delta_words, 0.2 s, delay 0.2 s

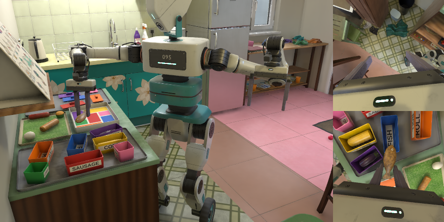R -413 536 1258, -2 99 -12, -100 -1 9, 36. L 415 454 1123, -11 97 -24, -91 0 42, 128. Base. Camera 675, -1 39 92, 100 2 0

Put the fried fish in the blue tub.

R right 35 near 91 ccw 13 tipright 1 close 1 L right 0 tipaway 0
